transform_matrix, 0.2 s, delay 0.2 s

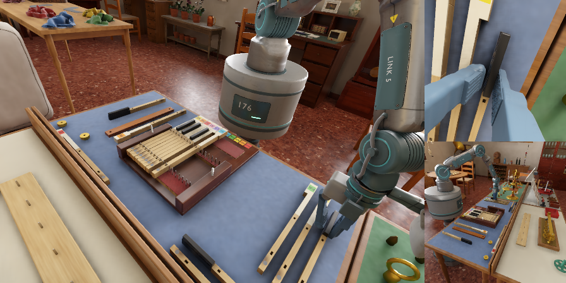R 531 317 743, 0 0 -100, 32 95 0, 16. Base. Camera 920 119 1196, -76 -25 -60, -39 92 10
matrix: -0.946 0.323 0.004 0.531 0.323 0.946 -0.001 0.317 -0.004 0.000 -1.000 0.743; gripper: 0.016
base: 0.000 0.000 0.000

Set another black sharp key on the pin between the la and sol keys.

matrix: -0.946 0.323 0.004 0.530 0.323 0.947 -0.001 0.317 -0.004 0.000 -1.000 0.741; gripper: 0.000
